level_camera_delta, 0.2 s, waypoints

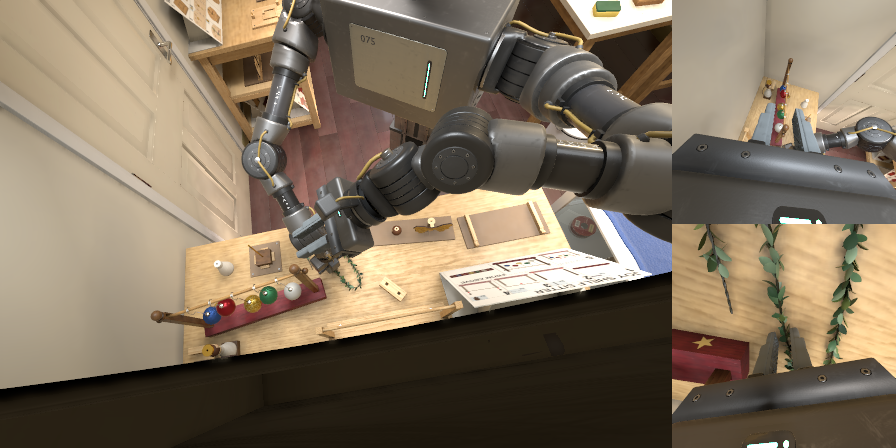R -166 1089 280, 0 99 -12, 76 8 65, 18. L -124 494 171, -79 58 -20, -24 0 97, 26. Base. Camera 1104, -13 92 38, 99 14 0

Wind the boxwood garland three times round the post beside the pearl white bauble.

R499500500500500500498 L500500500 B500500500
